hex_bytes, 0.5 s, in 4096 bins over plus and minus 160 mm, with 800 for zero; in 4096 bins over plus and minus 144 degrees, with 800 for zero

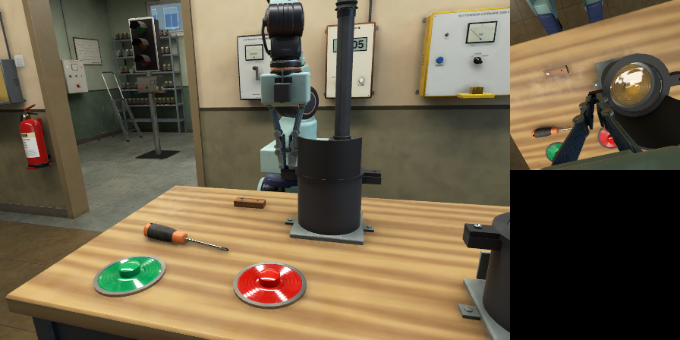R 64 188 712, 0 100 0, 97 0 -26, 8. Camera 341, -1 28 96, 100 4 0

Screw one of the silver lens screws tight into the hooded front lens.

80380B80D8057FEB31F54
